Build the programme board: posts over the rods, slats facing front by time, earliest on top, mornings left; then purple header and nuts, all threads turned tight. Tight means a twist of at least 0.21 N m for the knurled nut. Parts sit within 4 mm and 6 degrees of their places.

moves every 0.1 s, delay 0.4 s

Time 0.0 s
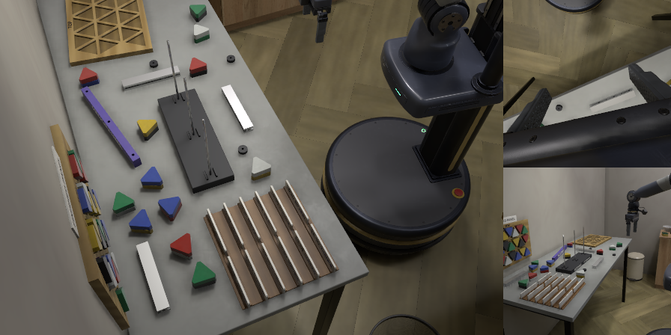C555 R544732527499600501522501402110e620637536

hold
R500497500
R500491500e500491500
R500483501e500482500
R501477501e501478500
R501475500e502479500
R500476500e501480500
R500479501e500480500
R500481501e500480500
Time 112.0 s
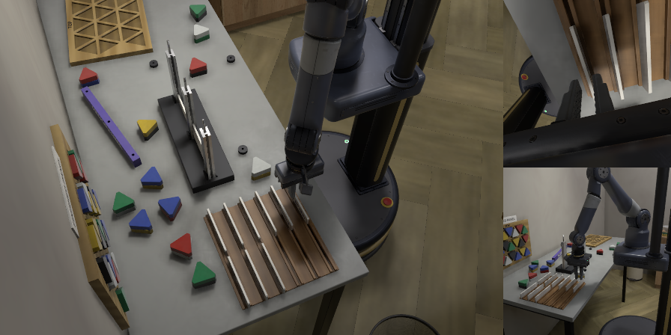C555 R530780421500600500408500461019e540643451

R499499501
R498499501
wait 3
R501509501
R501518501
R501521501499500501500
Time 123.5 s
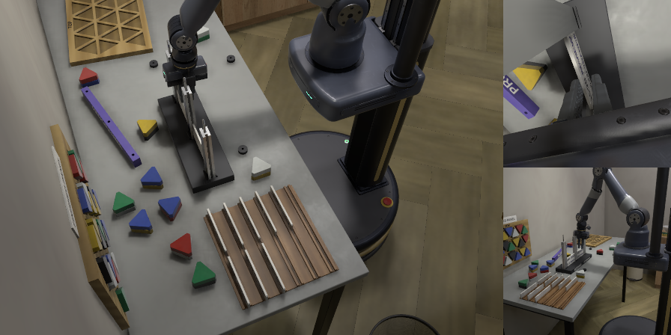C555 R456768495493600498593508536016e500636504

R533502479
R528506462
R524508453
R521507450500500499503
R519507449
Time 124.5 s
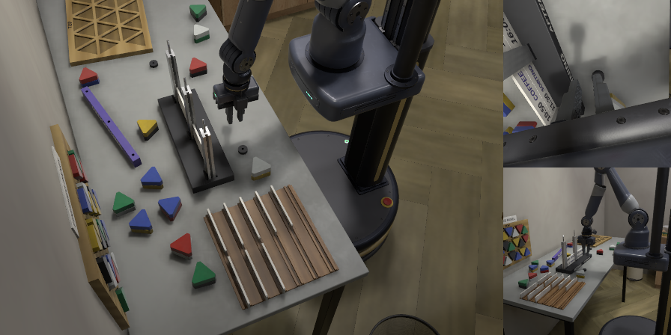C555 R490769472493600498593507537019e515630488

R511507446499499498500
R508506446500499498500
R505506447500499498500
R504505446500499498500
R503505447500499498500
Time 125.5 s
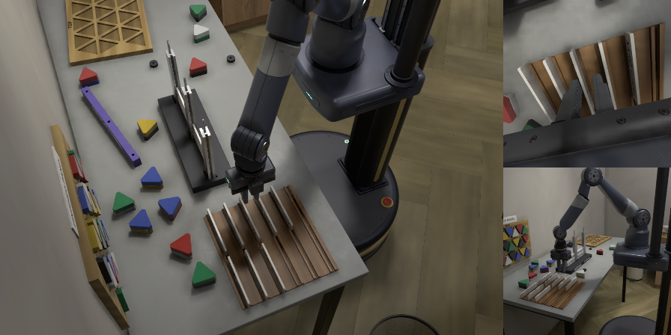C555 R500776413499600500592501539019e525646455

R500499501
hold
R500501501
R500509502
R500516503
R500519502499500501500
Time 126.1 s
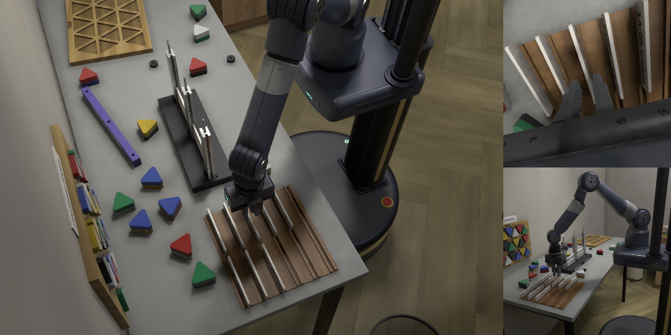C555 R500780406500600500592500539019e524653449

R500517501
R500509502
R500502501
R500499501
R500499501500500500481
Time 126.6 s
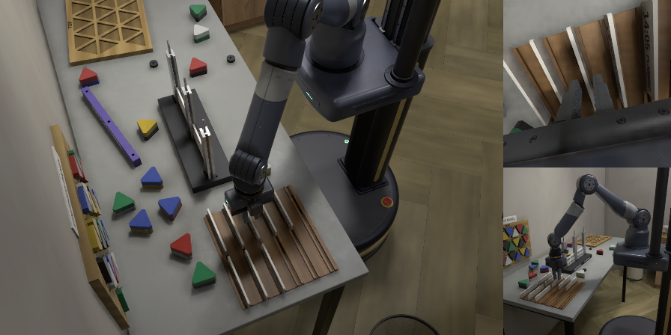C555 R500786406500600500592500539019e523657447

hold
hold
hold
hold
R501499501
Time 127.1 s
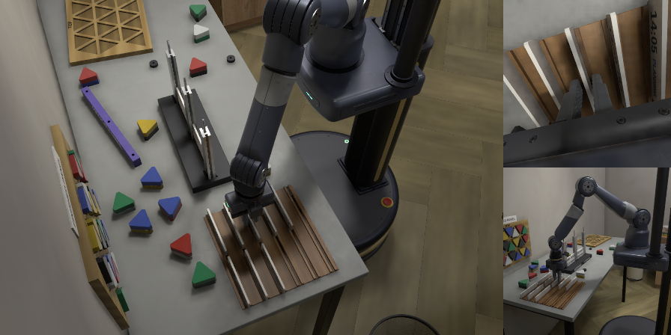C555 R500789406499600499592501539012e522659446

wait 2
R500497501
R500488501
R500476502
R501461505500503500500
R501453510500507500500
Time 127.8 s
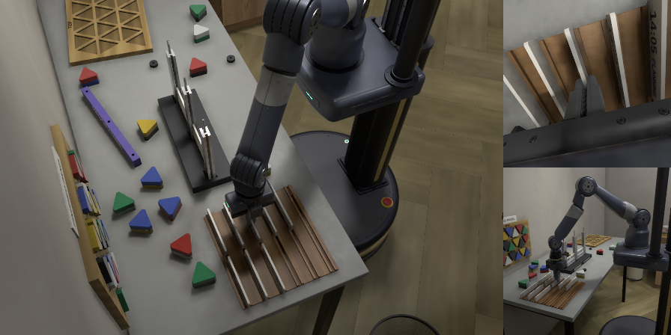C555 R500789406499600499592501539004e522659446

R501457518500512499500
R501465525500516499500
R501467528500519500500
R502468529501519500500
R502469528501519500500
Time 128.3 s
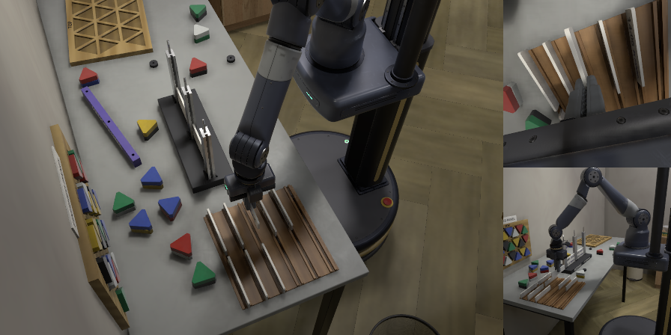C555 R500771409499600499595501532004e525648453

R501471527501519500500
R502472526500519500500
R503474525500519500500
R503476524500519499500
R503478523501519499500
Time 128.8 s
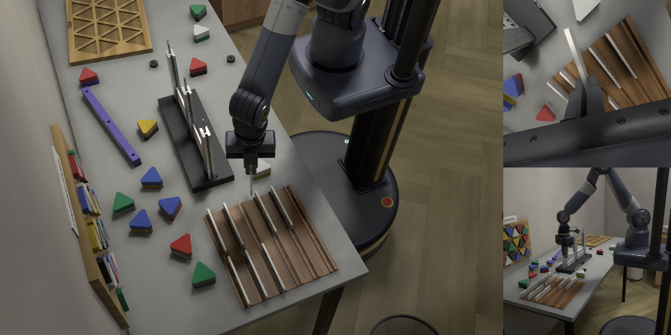C555 R501754424499600499600501498004e530632468

R503479521501519500500
R504481520500519500500
R504483519500519500500
R504484518500519500500
R504485518500519500500
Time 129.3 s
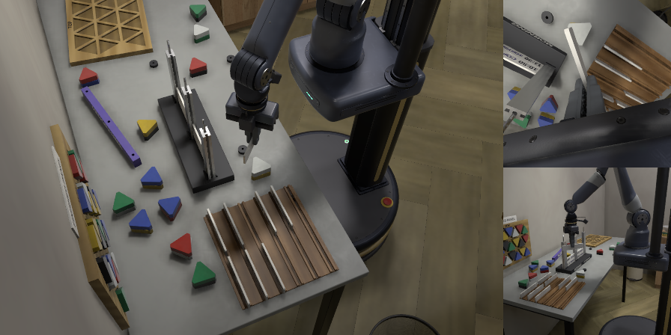C555 R502741436500600500593500462004e536622482

R503485517500519500500
R502487515501519500500
R500488514501519500500
R498489513500519499500
R496490512500519499500
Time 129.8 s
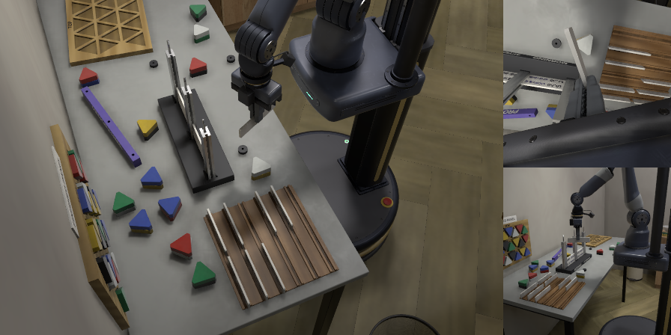C555 R504732446500600499573500432004e543617494

R494491511500519500500
R493492509500519500500
R491494508500519500500
R489495506501519500500
R488497505501519500500
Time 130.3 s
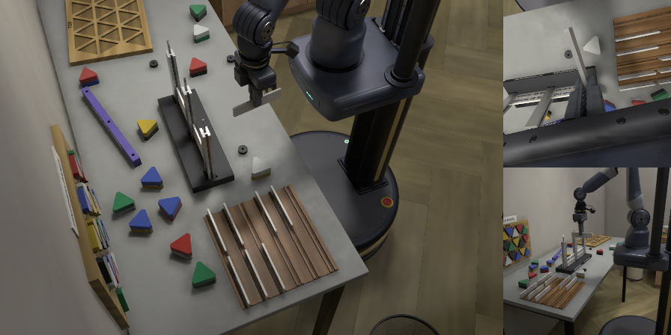C555 R504726453500600500544500410004e547615501

R486498504500518500500
R485498503500519501500
R484499502500519501500
R484499502500519500500
R484499502500519500500
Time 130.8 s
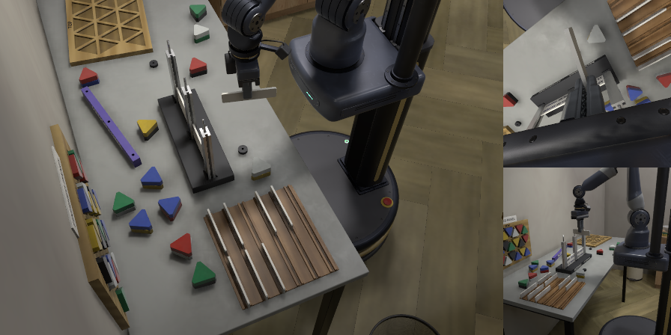C555 R498724456501600500509500400004e547614503

R484499502500519500500
R484499503500519500500
R484499503500519500500
R484499502500519500500
R484499502500519501500
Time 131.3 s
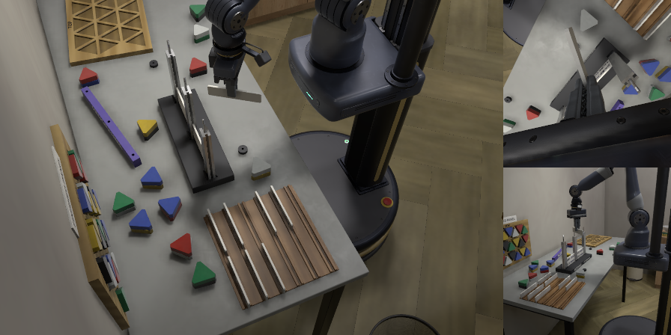C555 R489723457500600500474500404004e542615501

R484499502500519501500
R484499502500519500500
R484499502500519500500
R483499503500519500500
R484499503500519500500
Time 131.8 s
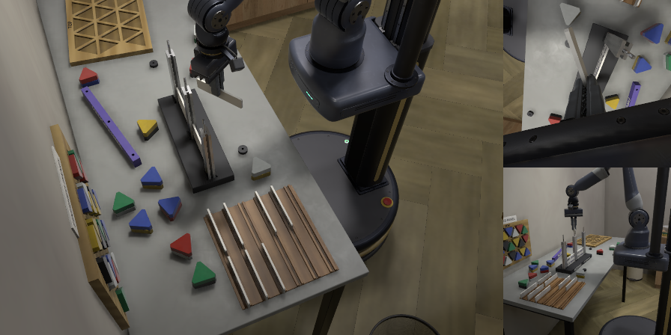C555 R481723458500600500441500419004e538617499

R484499502500519500500
R485500502500518500500
R488499502500514500500
R491499502500511500500
hold
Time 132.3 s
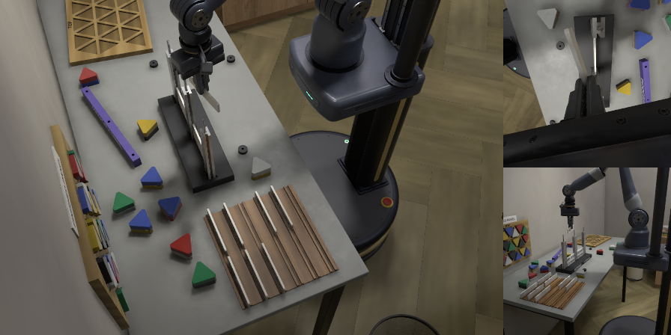C555 R471723459500600500416500446004e532619498

R499499501500502501500
hold
hold
R499508504
R497517506
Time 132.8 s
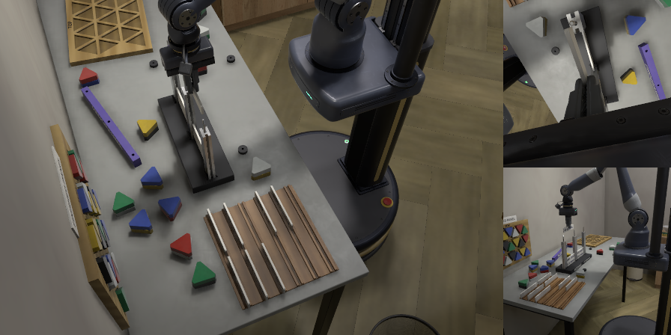C555 R467723460500600500407500463004e528620497

R497525505
R500528502
R501524501
R501517501
R500514501
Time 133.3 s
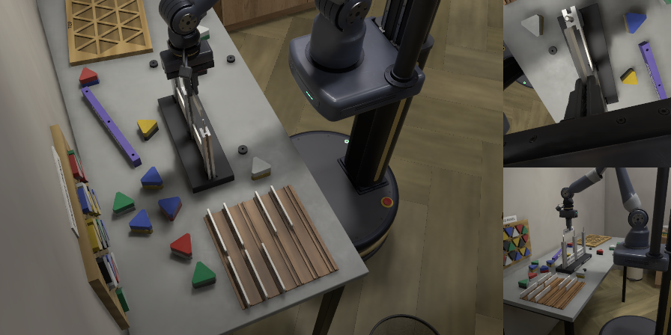C555 R465728461500600500407500464004e527621496

R500516501
R501526501501500499500
R501536501
R500544501500500499500
R501545501500500499500
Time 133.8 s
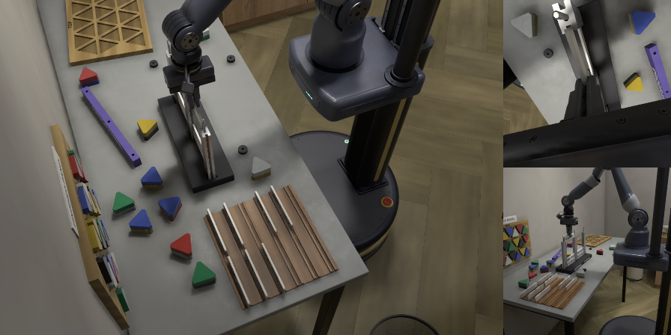C555 R465739461500600500407500464004e521625493

R501538501
R501527501
R501518501
R500511501
R500505501
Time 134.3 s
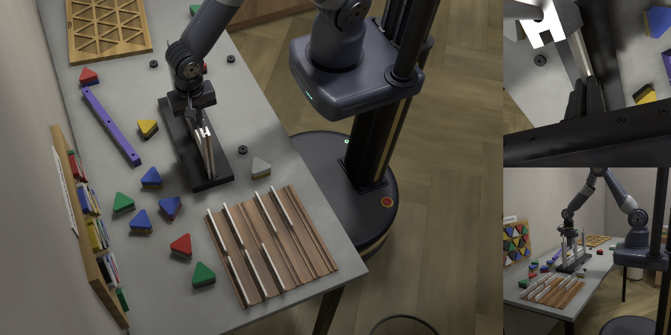C555 R466760461502600501407502464004e510634487

hold
R501500501
hold
hold
hold
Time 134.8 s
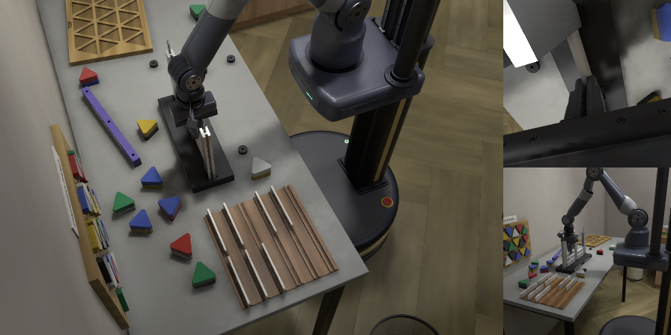C555 R465768461502600501407502463004e505639484

R501500501500500499512
hold
R500499501
hold
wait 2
R501494501
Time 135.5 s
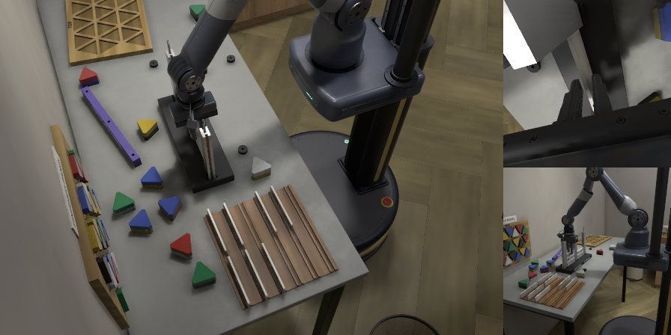C555 R466768461503600501407503463016e505639483

R501484501
R502474501
R503466502
R512470505
R526482511
R538490516
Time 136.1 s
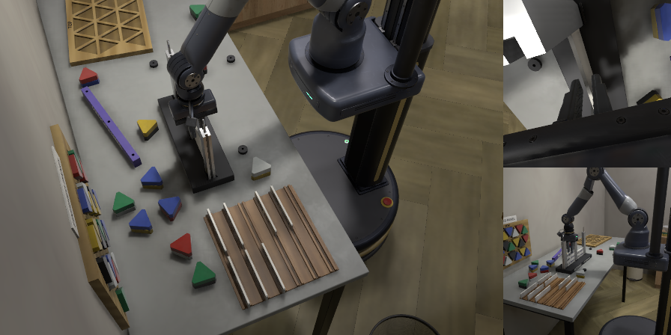C555 R466765461502600501407503463016e506637485

R545494519
R544498512
R537503498
R527510481500499500500
R521516466
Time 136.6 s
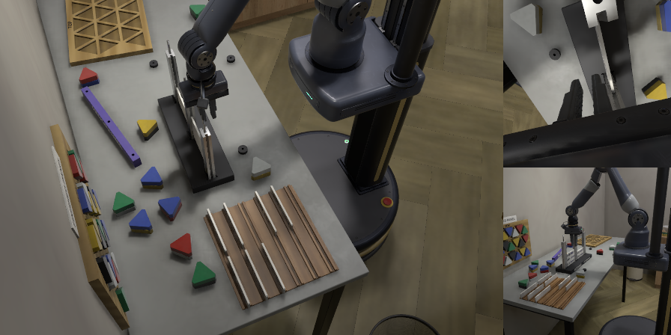C555 R476753465502600501407503464016e518627491

R518519457500500500503
R516520454499500501500
R516520453
R516520454499499500500
R516520453
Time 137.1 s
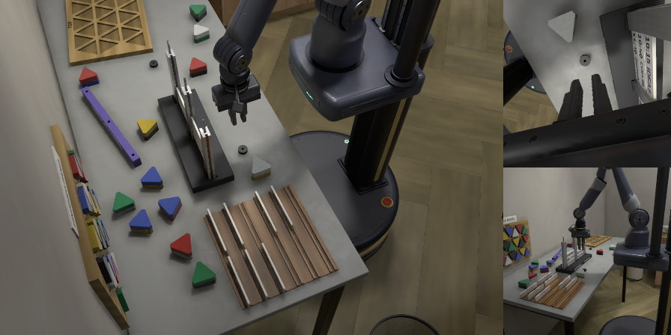C555 R494756460502600501407502463016e525625486

R516520454
R516520455499499501500
R515519457
R512518465
R507518479
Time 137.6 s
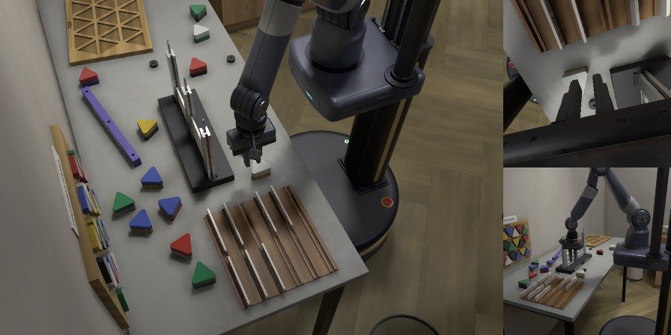C555 R502767434501600501408501462019e526635467

R503513491
R501506498
hold
hold
hold
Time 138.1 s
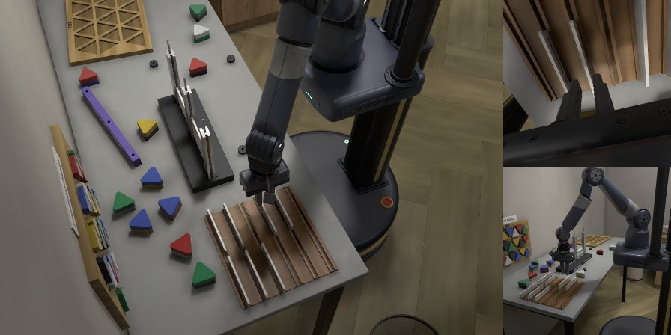C555 R509778414500600501408500461019e528647452

R500508501
R500517501499500501500
R500520500
R501517501
R500510501
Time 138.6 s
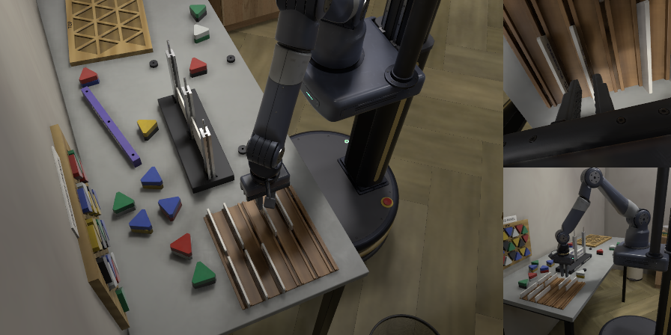C555 R509780413500600500408500461019e528648451

R500503501
hold
R501499501500500500481
R500499501
R500499501
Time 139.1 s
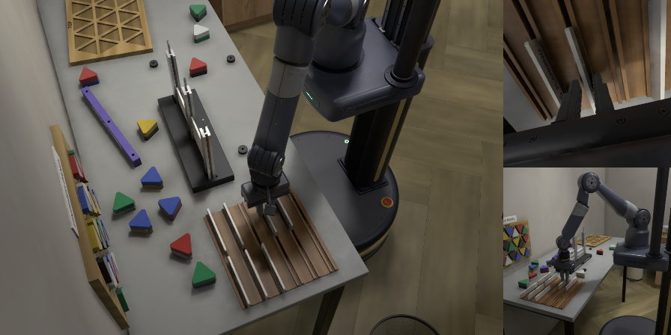C555 R509789413499600499408499461019e527654447

hold
hold
hold
R500488501
R500475502
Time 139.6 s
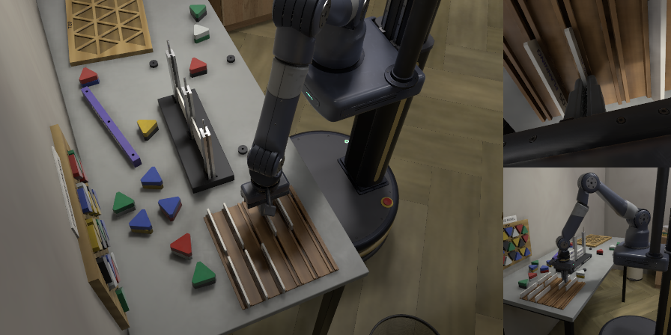C555 R509789413499600499408499461004e527655447

R500462505500497500500
R501454509500493500500
R501456516500488500500
R501463522500485499500
R501467525500482499500
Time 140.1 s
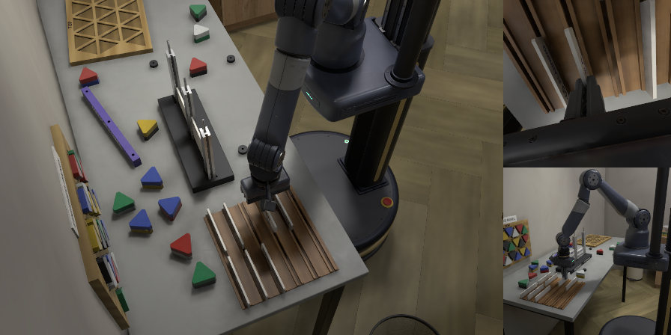C555 R509782413499600499408499461004e528651449

R501469526500481500500
R501469527500481500500
R500469527500481500500
R499471527500481500500
R499474527501482500500
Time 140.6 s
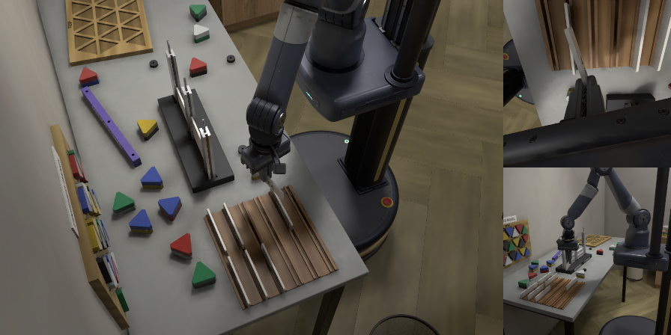C555 R510761423500600499422499438004e532634464

R498477528501482500500
R498479529500481500500
R497481530500481500500
R496484530500481500500
R494487530500481500500
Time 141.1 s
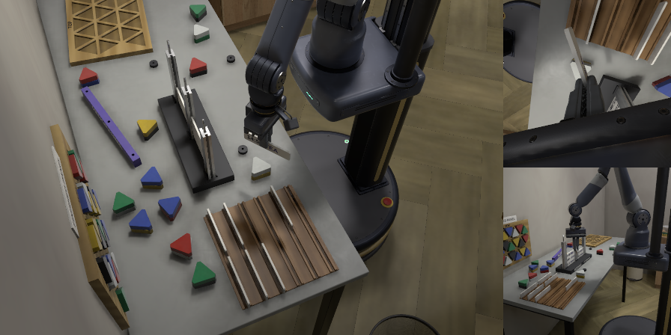C555 R509745437500600499448499415004e538622481

R494489530500481500500
R494491530500481500500
R493491532500481500500
R493492532501481500500
R493492531501481501500
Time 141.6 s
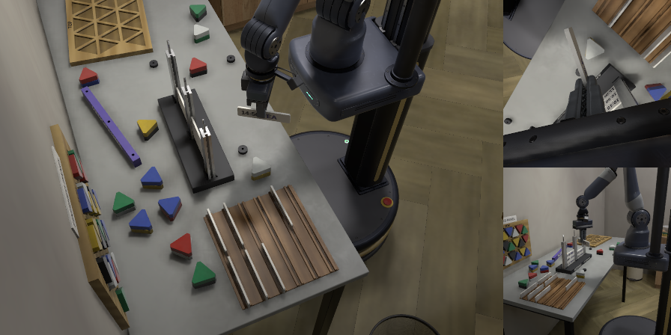C555 R507737453500600499481499402004e544616496

R493492531500481501500
R493492530500481500500
R493492531500481500500
R493492530500481500500
R492492529500481500500
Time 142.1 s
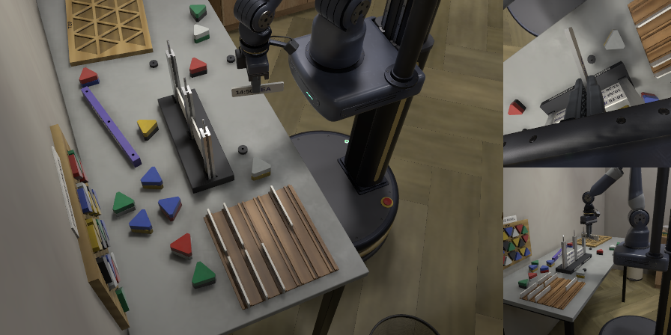C555 R504732470500600499517499402004e549614507

R490493527501481500500
R489494524501481501500
R487494521500481501500
R486495519500481500500
R484495516500481500500
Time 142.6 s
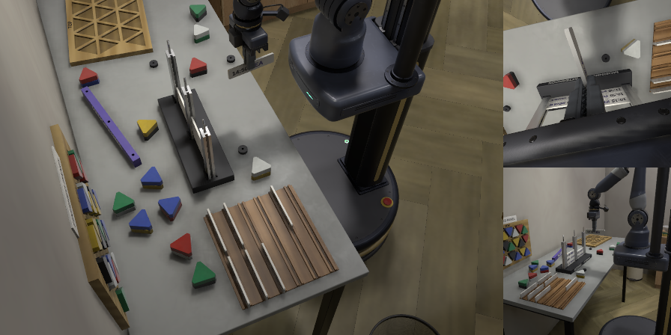C555 R500728486501600499550499414004e555613514

R482496513500481501500
R481497510500481501500
R479497507500481500500
R478497505500481500500
R476498502500481501500
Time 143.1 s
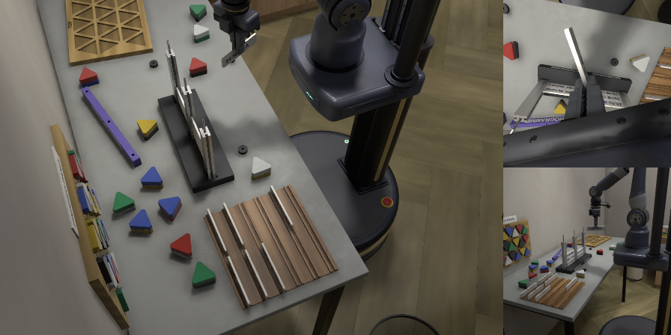C555 R492725497500600499577499437004e555613515

R476499500500481501500
R475499498500481500500
R473499497500481500500
R473499496500482501500
R474499496500481501500
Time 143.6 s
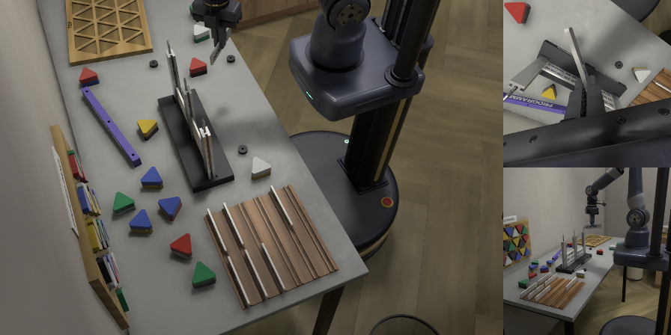C555 R480724499500600499595500468004e547613513

R474499497500482500500
R473499497500481500500
R474499496499481501500
R475499496499482501500
R480499497500486500500
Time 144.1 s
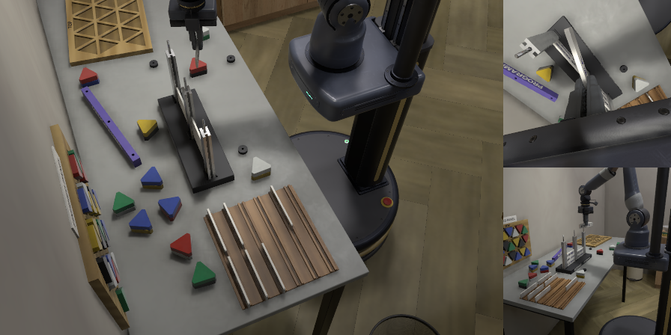C555 R466723498500600500600500504004e535616511

R486500499500490500500
R493500500500495501500
hold
R501499500
hold
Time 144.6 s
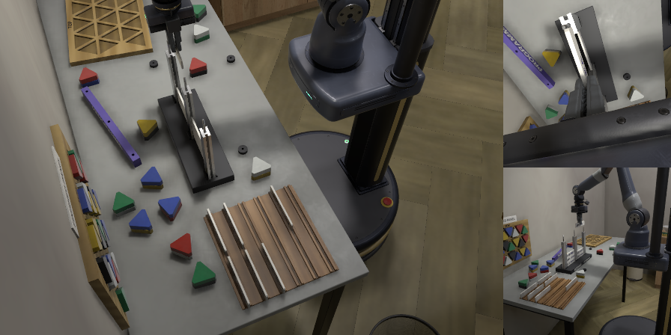C555 R453723496501600500594499534004e524620509

hold
hold
R501500500
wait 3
R504507497
R506516495
R505524496
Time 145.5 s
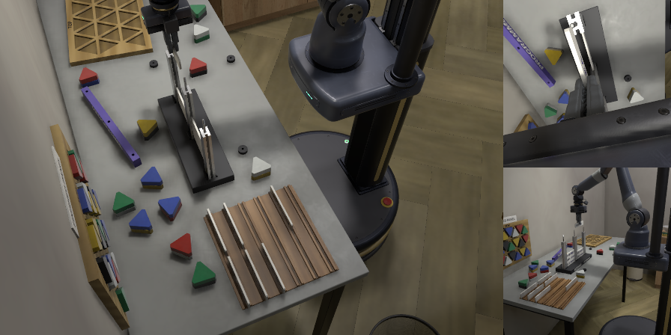C555 R452723496500600500593500536004e523621509

R502528499
R500525500
R500518501
R501513501500500501500
R501516501
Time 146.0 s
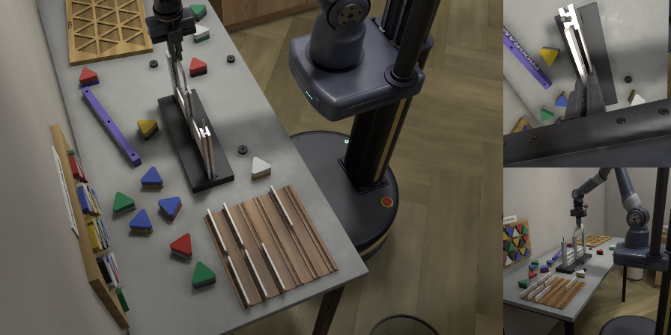C555 R453731494500600500593500537004e521622508

R501526501500500501500
R501537501500500501500
R501544500499500501500
R501545500499500501500
R501538501
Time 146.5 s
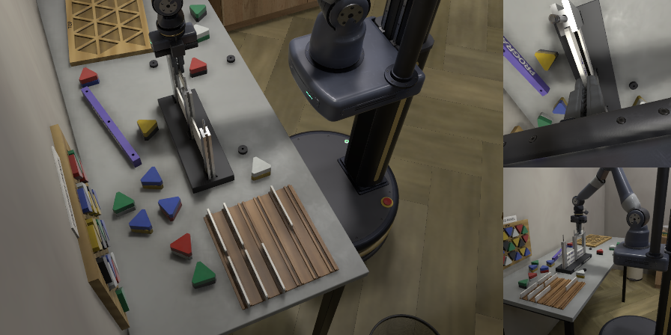C555 R453742494499600500593501536004e515625507

R501527501
R501518501
R501512501
R501506501
hold
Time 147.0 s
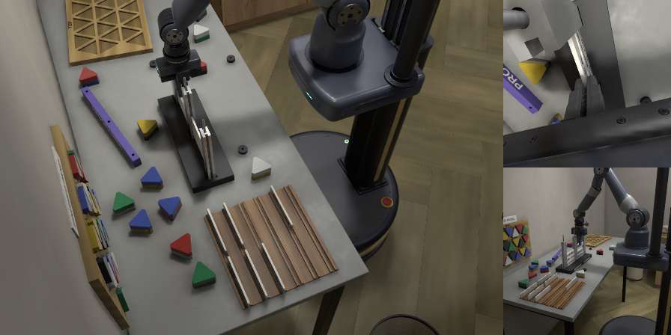C555 R453764494497600499593503536004e502635504

hold
R500500501500500500500
hold
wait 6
R501500500500500500512
hold
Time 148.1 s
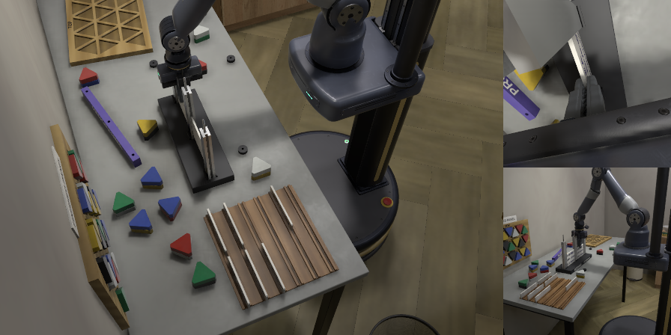C555 R453768494497600499593503536004e499638503

R501501500499500500500
hold
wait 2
R501496501
R501487501
R503479501
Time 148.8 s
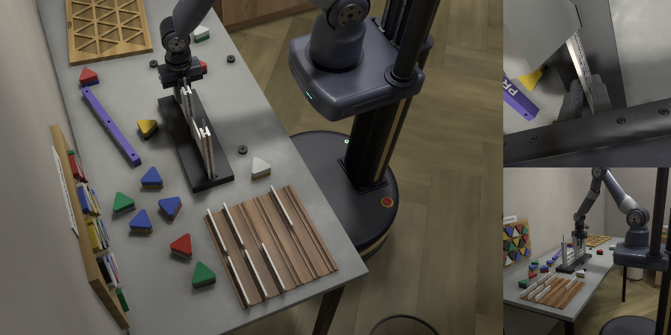C555 R453769494497600499593503536016e498638503

R511478505
R523482509
R537487515
R546493517
R547496512
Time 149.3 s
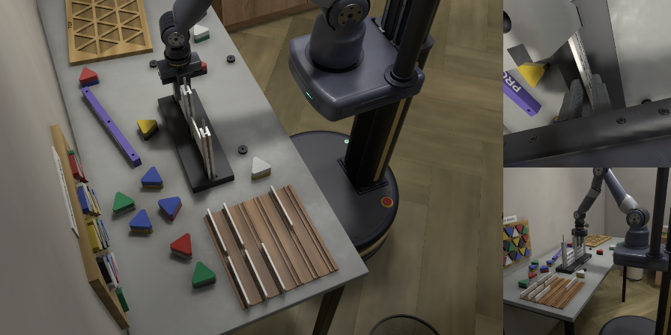C555 R454764494497600499593503536016e502635504

R542498500
R535501480500499500500
R529503462501498500500
R524505452
R520507450500499499500
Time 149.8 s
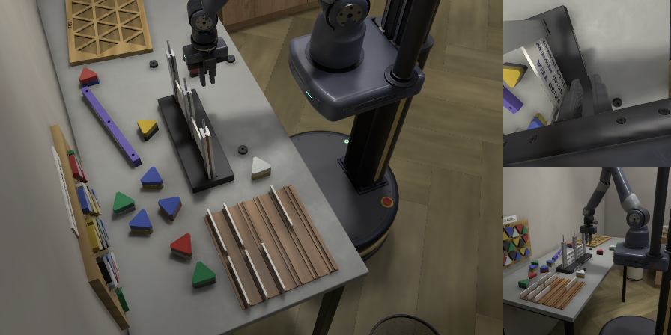C555 R473758500497600498593503536016e515625508

R519508448
R517507448499500499503
R516507448
R515508447
R514509446
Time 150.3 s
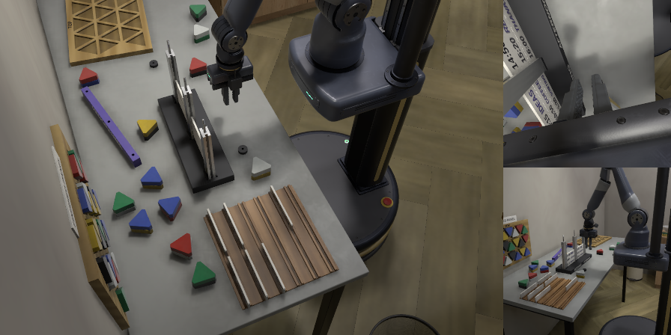C555 R488760480497600500592503538016e520624496

R513508447500499499500
R513508447
R512508447
R512508446
R512508446
